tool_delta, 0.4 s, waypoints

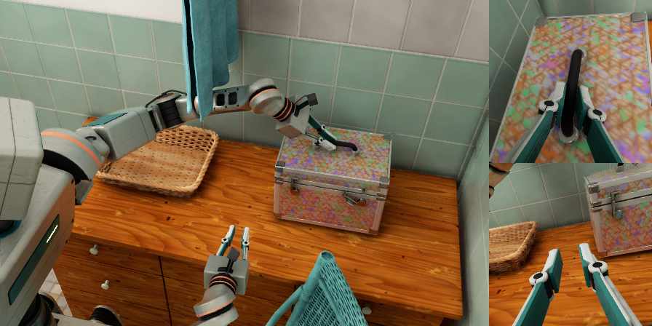R -13 1078 865, 18 19 97, 98 0 -18, 25. L 247 1007 1144, 75 66 6, -22 33 -92, 14. Camera 1275, 0 69 72, 100 0 0

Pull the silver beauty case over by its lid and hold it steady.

R491499538499509500500 L469555431502501498486
